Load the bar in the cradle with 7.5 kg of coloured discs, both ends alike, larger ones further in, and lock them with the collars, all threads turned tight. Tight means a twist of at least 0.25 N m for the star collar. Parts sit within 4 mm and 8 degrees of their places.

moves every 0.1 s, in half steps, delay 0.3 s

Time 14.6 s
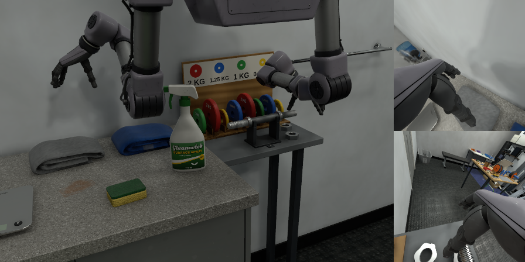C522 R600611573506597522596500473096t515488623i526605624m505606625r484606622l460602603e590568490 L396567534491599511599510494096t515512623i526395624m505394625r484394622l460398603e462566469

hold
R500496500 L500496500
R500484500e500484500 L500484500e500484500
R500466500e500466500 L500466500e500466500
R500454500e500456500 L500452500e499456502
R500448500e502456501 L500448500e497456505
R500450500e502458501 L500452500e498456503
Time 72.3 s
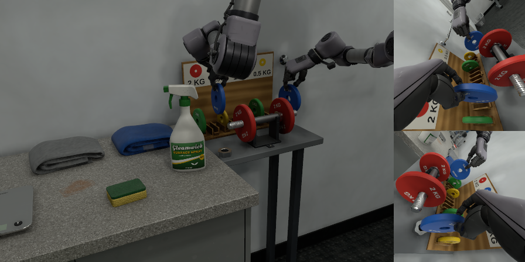C522 R589594588483593532401485492001t513536623i522559624m505545562r488542556l472540551e650544505 L514585563493596525426512434002t512465623i521442624m505455562r488457556l472459551e517539459

R506520450 L527550446494500499500
R503512464497500501500 L524534463494500499500
R499502483 L513512487
hold
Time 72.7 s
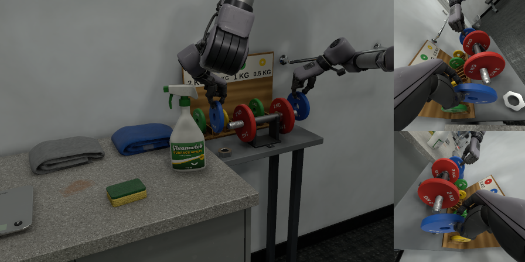C522 R595600578485594530401486492002t514536623i522559624m505545562r488542556l472540551e654544497 L513597546495598520426510434002t513465623i521442624m505455562r488457556l472459551e514533447

hold
hold
R493494496501496498500 L506494501501496498500
R485496494502492497500 L512494503502490497500
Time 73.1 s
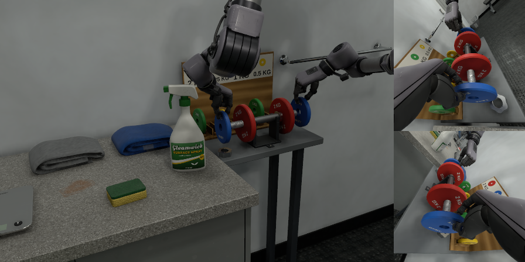C522 R595603572484594529401486493002t516535623i522560624m505545562r488542556l472540551e654544492 L516603541496598517426509433002t514465623i521442624m505455562r488457556l472459551e518534444

R479494492 L518494506501490494500
R480494495500496500500 L517492507t512460477
R480492495499498502500 L517492507502498497500
R482494494498500503500 L517492507503500495500
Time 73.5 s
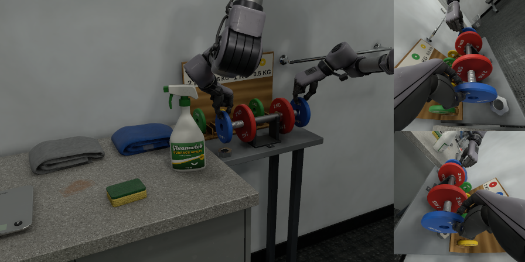C522 R594603572485594529401487490002t516535623i522560624m505545562r488542556l472540551e653544492 L518603541497598518428510431002t514465623i521442624m505455562r488457556l472459551e520534444

R483494493496500507500 L515494509503500490500
R482494494495500513500 L515492509504500489500
R481494493493500517500 L518494508506500482500
R482494494491500520500 L518494508508500479500
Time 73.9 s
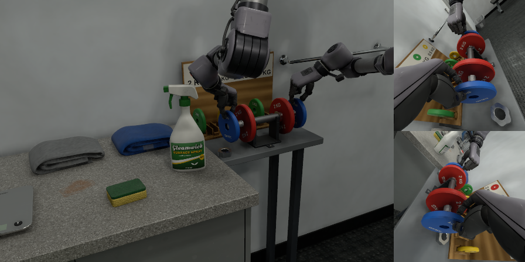C522 R589603570483594528402486488002t516535623i522560624m505545562r488542556l472540551e649544491 L522603543500598519430514430003t517466623i521441624m505455562r488457556l472459551e524535444

R486494496492500518500 L514494508507500481500
R489502498495500513500t507531485i498469483 L509504508505500487500t508469486i498531482
R494502499498500508500t502511496i499489496 L506502506502498492500t503488497i499512496
Rt501500500i500501500 Lt501500500i500499500
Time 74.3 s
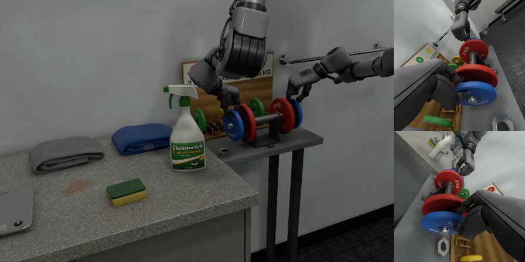C522 R585603568473593524404475489002t515535623i522560624m505545562r488542556l472540551e649544492 L525603544510597523432524430002t515466623i521441624m505455562r488457556l472459551e522535445

Rt501499500 L502502497499500497500t501501500
Rt501499500i500501500 L499502497i500500499
Ri500500499 Lt501501499i500500499
Rt501499500i500503500 Lt501502500i500498500
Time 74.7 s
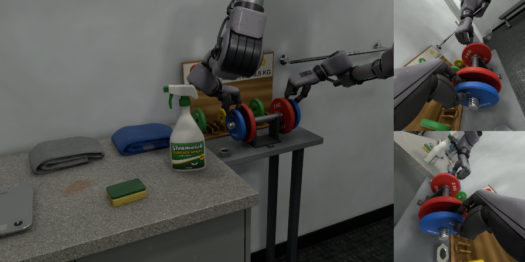C522 R584603568467592522406469490004t514534623i522560625m505545562r488542556l472540551e648544493 L527603546515595526434529431004t514467624i522440625m505455562r488457556l472459551e521535446

Ri500503500 Li500498500
R499500497i500504500 L500498500t501502500i500498500
R499490497t501500499 L500488500
R499478497498502499500i501505500 L500474500500498500500i500498500
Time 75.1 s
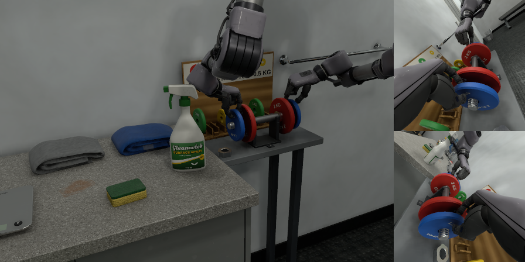C522 R584603568467592522406468490006t515532624i522561624m505545562r488542556l472540551e648544493 L527603545516595526434530431008t515469623i522438625m505455562r488457556l472459551e520535446

R501466494494508499500t501501499 L498462499497490498500t500499500
R505462491487516502500t500503500i500502501m500499511r500498510l501497508 L497458498489480496500
R513474489475534506500t500512498i499490498m500499509r500498508l501498507 L496470495476458490500t500499500m500500502r500501502l500501501
R520492486464550509500t501516496i499484496m500500505r500499504l500499503 L493484496465440484500t500501501i500500501m500501506r500501505l500501504
